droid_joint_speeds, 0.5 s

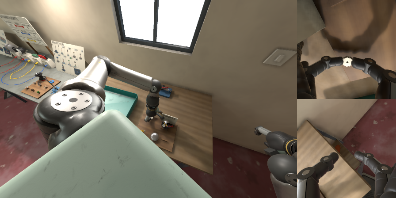R joints 25 34 -33 132 59 -115 100, 537 -233 254, 57 0 -82, -33 -91 -24, 30, tips 0 -25 145, 23 103 129, 0 23 147, -23 98 133. L joints 67 57 -95 120 -74 -23 146, 377 263 21, 0 1 -100, -100 8 0, 13, tips 0 18 128, 23 -84 142, 0 -13 130, -23 -84 142. Torso joints 783. Base. Head 42 52. Camera 110 51 702, 45 41 -79, 67 -74 0

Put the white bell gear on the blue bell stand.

[0.00, 0.00, 0.00, 0.00, 0.00, 0.00, 0.00, 0.76, 0.000, 0.000, 0.000, 0.000, 0.000, 0.000, 0.000, 0.000, 0.000, 0.000, 0.000, 0.000, 0.27, 0.08, -0.13, 0.10, 0.03, -0.06, -0.43, 1.00, 0.000, 0.000, 0.000, 0.000, 0.003, 0.003, 0.000, 0.002, -0.001, 0.000, 0.003, 0.003, 0.000, 0.000, 0.000, 0.000, 0.00, 0.00]
